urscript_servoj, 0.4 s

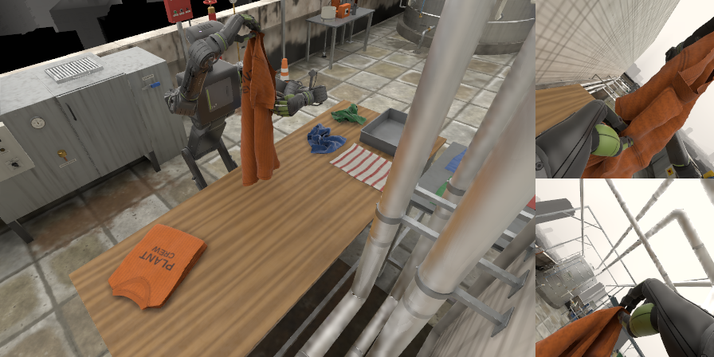R joints 111 19 -30 41 132 -77 -56, 495 -80 780, 20 89 -40, -29 45 85, 0, tips 16 45 122, 22 61 126, 4 60 125, -13 54 121, -28 56 109. L joints 79 18 -47 56 140 -82 19, 500 -7 485, -80 -59 -10, -59 81 -6, 0, tips 15 -39 125, 21 -51 126, 5 -50 126, -12 -47 122, -28 -49 109. Torso joints 460. Base. Camera 1318 -796 1113, -54 49 -68, 70 72 -4
servoj([1.9435, 0.3262, -0.5305, 0.7179, 2.3015, -1.3502, -0.9793]) # right
rq_move(255) # right
set_thumb([0.016, 0.045, 0.122]) # right
set_index([0.022, 0.061, 0.126]) # right
set_middle([0.004, 0.060, 0.125]) # right
set_ring([-0.013, 0.054, 0.121]) # right
set_little([-0.028, 0.056, 0.109]) # right
servoj([1.3789, 0.3089, -0.8240, 0.9847, 2.4477, -1.4227, 0.3306]) # left
rq_move(255) # left
set_thumb([0.015, -0.039, 0.125]) # left
set_index([0.021, -0.051, 0.126]) # left
set_middle([0.005, -0.050, 0.126]) # left
set_ring([-0.012, -0.047, 0.122]) # left
set_little([-0.028, -0.049, 0.109]) # left
set_torso([0.460])
set_base([0.000, 0.000, 0.0000])

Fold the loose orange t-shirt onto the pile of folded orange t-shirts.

servoj([1.9441, 0.3259, -0.5307, 0.7182, 2.3017, -1.3496, -0.9783]) # right
set_thumb([0.018, 0.067, 0.111]) # right
set_index([0.020, 0.043, 0.118]) # right
set_middle([0.005, 0.051, 0.121]) # right
servoj([1.3683, 0.3326, -0.8156, 1.0255, 2.4433, -1.3895, 0.3405]) # left
set_thumb([0.019, -0.074, 0.108]) # left
set_index([0.019, -0.031, 0.117]) # left
set_middle([0.005, -0.041, 0.121]) # left
set_base([0.000, 0.000, -0.0001])
